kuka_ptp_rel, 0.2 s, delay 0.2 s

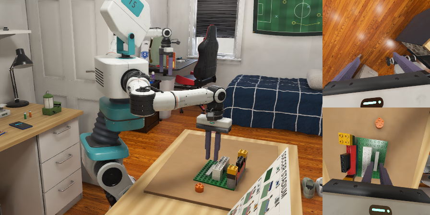R joints 88 111 -88 118 -89 90 -30, 257 -522 82, 0 0 -100, -61 79 0, 22. L joints -34 132 37 80 124 -92 15, 478 402 267, 0 0 -100, 0 -100 0, 128. Torso joints 313. Base. Camera -394 -1460 610, 40 88 -28, 91 -41 1

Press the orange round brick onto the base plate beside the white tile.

R: PTP_REL {A1 0.06, A2 5.16, A3 -0.40, A4 -2.12, A5 -0.44, A6 -0.08, A7 0.14}
R: GRIP(60.8)
L: PTP_REL {A1 -0.04, A2 0.00, A3 0.00, A4 -0.09, A5 0.01, A6 -0.01, A7 -0.07}
